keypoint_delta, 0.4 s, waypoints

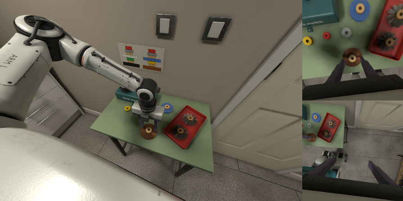R 383 173 34, 0 100 0, 93 0 -38, 128. L -12 485 256, 0 100 0, 95 0 -32, 61. Base. Head 22 48. Camera 546, 0 74 67, 100 0 0

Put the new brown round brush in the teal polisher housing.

R500500500500500500500500500 L500533500500501500500500500 B500500500
